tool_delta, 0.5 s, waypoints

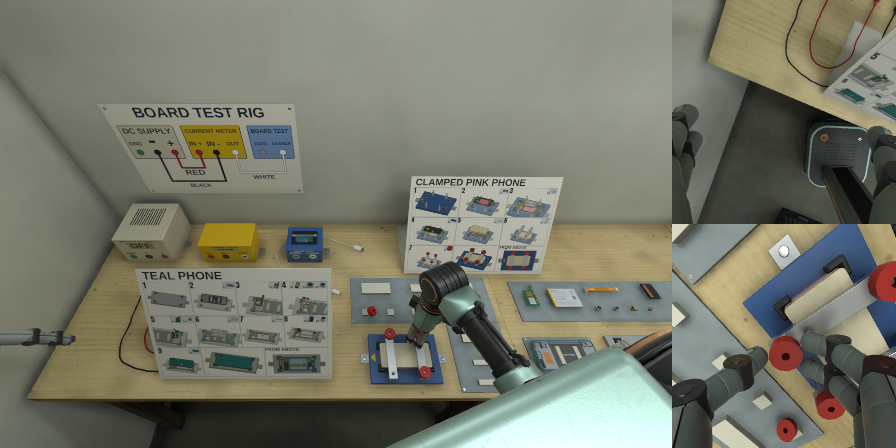R 210 773 313, 0 100 0, -55 0 -83, 25, tips 0 -22 146, 12 21 147, -12 21 147. L -524 524 172, -6 98 16, 94 0 34, 126, tips 0 75 145, 12 -74 147, -12 -74 147. Base. Head -20 49. Camera 833, 0 76 65, 100 0 0

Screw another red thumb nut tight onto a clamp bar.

R499500499501500412480t500506500i500495500m500494500 L500500500 B500500500 E501500
